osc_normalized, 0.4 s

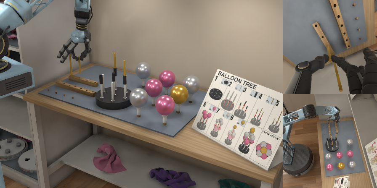R 737 325 169, -4 17 -98, -94 33 10, 3, tips 0 -15 175, 30 108 170, 0 12 177, -30 108 170. Camera -535 -1323 910, 67 61 -43, 68 -74 0

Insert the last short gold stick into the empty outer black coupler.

[-0.151, -0.437, 0.306, 0.000, 0.000, 0.000, 1.00, 0.000, 0.000, 0.000, 0.000, -0.032, 0.020, 0.000, 0.000, 0.000, 0.000, -0.033, 0.021]
